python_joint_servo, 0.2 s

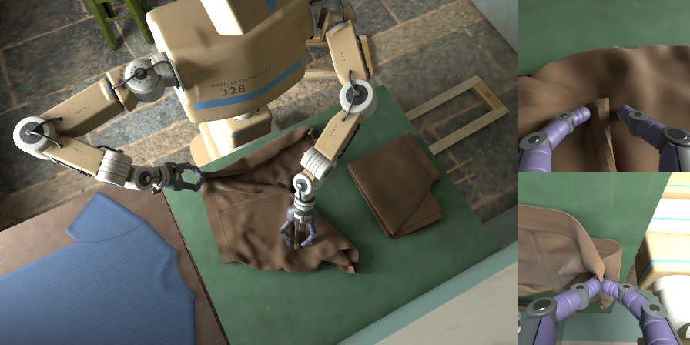R joints 79 88 -84 138 -54 20 -36, 237 -255 96, 0 64 -77, -100 0 1, 0, tips 0 -12 145, 0 4 146. L joints 89 -8 -115 62 -36 -17 -143, 553 -63 20, 53 -35 -77, -55 -84 0, 30, tips 0 23 146, 0 -23 147. Torso joints 449. Base. Camera 635 -255 1159, -29 15 -94, 44 90 1
right.servo_j([1.372, 1.529, -1.457, 2.406, -0.948, 0.343, -0.624])
right.gripper.move(0.000)
right.move_thumb(0.000, -0.012, 0.145)
right.move_index(0.000, 0.004, 0.146)
left.servo_j([1.554, -0.140, -2.002, 1.080, -0.624, -0.290, -2.497])
left.gripper.move(0.030)
left.move_thumb(0.000, 0.023, 0.146)
left.move_index(0.000, -0.023, 0.147)
torso.move(0.449)
base.move(0.000, 0.000, 0.000)

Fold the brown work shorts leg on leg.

right.move_thumb(0.000, 0.012, 0.132)
right.move_index(0.000, -0.029, 0.122)
left.gripper.move(0.020)
left.move_thumb(0.000, 0.018, 0.146)
left.move_index(0.000, -0.018, 0.147)
